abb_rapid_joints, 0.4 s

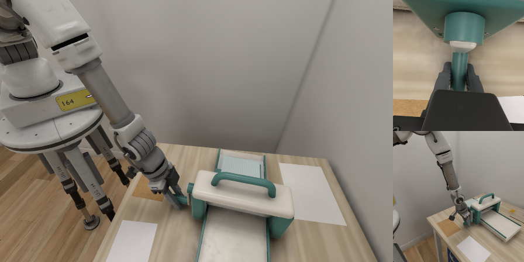R joints -14 60 8 104 -6 -2 -16, 510 218 15, 26 22 -94, 64 -77 0, 22. Torso joints 350. Camera 782 88 550, -61 45 -65, 60 80 -1
MoveAbsJ [-14.2,59.6,8.5,104.1,-6.5,-2.0,-15.9], vmax, fine, tool0;
g_MoveTo 22.0;
Set_torso [349.9];

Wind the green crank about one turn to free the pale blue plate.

MoveAbsJ [-5.2,57.1,12.4,102.0,-10.0,3.8,-19.2], vmax, fine, tool0;
g_MoveTo 19.0;
